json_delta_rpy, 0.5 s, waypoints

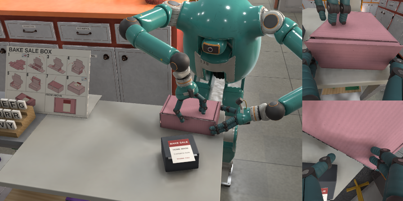R 535 -7 848, -3 21 -98, -70 70 17, 74, tips 0 -46 146, 12 46 147, -12 44 147. L 467 78 795, 5 -94 -34, -100 -5 -1, 126, tips 0 82 141, 12 -81 142, -12 -79 144. Base. Camera 1534 233 1600, -77 -32 -55, -35 93 -5

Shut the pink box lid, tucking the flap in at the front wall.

{"right": {"position": {"x": 1.3, "y": 2.1, "z": -7.7}, "rotation": {"roll": -0.4, "pitch": -0.1, "yaw": -1.8}, "grip": 0.57, "thumb": {"thumb_x": 0.0, "thumb_y": 0.4, "thumb_z": -0.9}, "index": {"index_x": 0.0, "index_y": -1.1, "index_z": 0.2}, "middle": {"middle_x": 0.0, "middle_y": -0.5, "middle_z": 0.0}}, "left": {"position": {"x": -0.3, "y": -0.1, "z": 0.0}, "rotation": {"roll": 0.1, "pitch": -0.2, "yaw": 0.0}, "thumb": {"thumb_x": 0.0, "thumb_y": -15.1, "thumb_z": 6.1}, "index": {"index_x": 0.0, "index_y": 5.1, "index_z": 2.4}, "middle": {"middle_x": 0.0, "middle_y": 16.6, "middle_z": 5.5}}, "base": {"forward": 0.0, "left": 0.1, "turn_left": 0.0}}
